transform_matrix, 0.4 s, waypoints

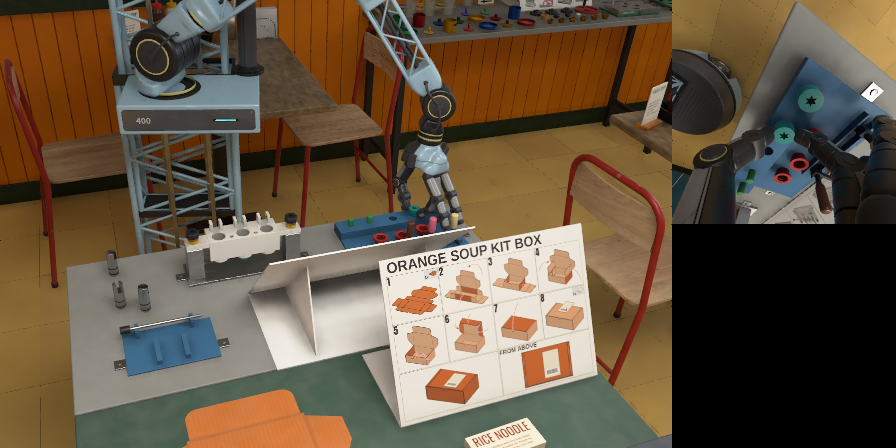R 336 619 851, 11 -13 -99, 75 67 0, 23, tips 0 -24 175, 30 116 164, 0 22 177, -30 115 164. Base. Camera 1815 248 1786, -83 10 -55, 9 99 3
matrix: -0.657 0.746 0.110 0.336 0.734 0.666 -0.129 0.619 -0.170 -0.004 -0.985 0.851; gripper: 0.023; thumb: 0.000 -0.024 0.175; index: 0.030 0.116 0.164; middle: 0.000 0.022 0.177; ring: -0.030 0.115 0.164
base: 0.000 0.000 0.000

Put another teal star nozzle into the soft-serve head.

matrix: -0.657 0.746 0.111 0.344 0.735 0.666 -0.128 0.599 -0.169 -0.002 -0.986 0.921; gripper: 0.008; thumb: 0.000 -0.018 0.173; index: 0.030 0.104 0.172; middle: 0.000 0.011 0.174; ring: -0.030 0.103 0.173
